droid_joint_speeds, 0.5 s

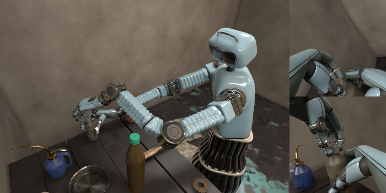R joints 89 -2 -58 28 -146 0 -93, 742 319 63, -3 87 -49, 95 17 25, 48, tips 16 59 128, 25 123 127, 7 125 127, -11 121 122, -27 121 106. L joints 74 62 -29 78 52 -73 28, 752 309 139, -1 1 -100, -100 -7 1, 22, tips 16 -70 127, 25 -107 128, 6 -110 127, -11 -102 123, -27 -104 106. Torso joints 237. Camera 323 907 730, 20 -80 -56, -97 -24 1

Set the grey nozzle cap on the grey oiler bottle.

[-0.01, 0.00, 0.02, 0.01, -0.01, 0.01, -0.01, 0.69, 0.000, 0.000, 0.000, 0.000, 0.000, 0.000, 0.000, 0.000, 0.000, 0.000, 0.000, 0.000, 0.000, 0.000, 0.000, 0.11, -0.09, 0.21, -0.74, 0.96, 0.00, -1.77, 0.82, -0.002, 0.008, 0.003, 0.001, -0.002, 0.000, 0.000, -0.005, 0.002, 0.000, 0.000, 0.000, 0.000, 0.000, 0.000, 0.000]
